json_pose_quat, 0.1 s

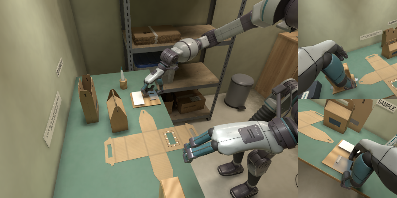R 680 -281 12, 1 18 -98, 100 9 3, 28, tips 24 25 133, 25 92 135, 9 54 92. L 679 341 282, 21 -33 -92, -98 -4 -21, 90, tips 21 -3 153, 30 -113 155, 6 -113 154. Base. Camera 895 598 697, -16 -77 -62, -98 21 0
{"right": {"position": [0.680, -0.281, 0.012], "rotation": [0.057, -0.670, -0.737, -0.069], "gripper": 0.028, "thumb": [0.024, 0.025, 0.133], "index": [0.025, 0.092, 0.135], "middle": [0.009, 0.054, 0.092]}, "left": {"position": [0.679, 0.341, 0.282], "rotation": [0.044, 0.693, -0.693, 0.194], "gripper": 0.090, "thumb": [0.021, -0.003, 0.153], "index": [0.030, -0.113, 0.155], "middle": [0.006, -0.113, 0.154]}, "base": [0.000, 0.000, 0.000]}

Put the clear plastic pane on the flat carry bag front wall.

{"right": {"position": [0.681, -0.281, 0.013], "rotation": [0.054, -0.669, -0.738, -0.072], "thumb": [0.024, 0.024, 0.133], "index": [0.025, 0.091, 0.136], "middle": [0.009, 0.054, 0.093]}, "left": {"index": [0.030, -0.114, 0.155]}}
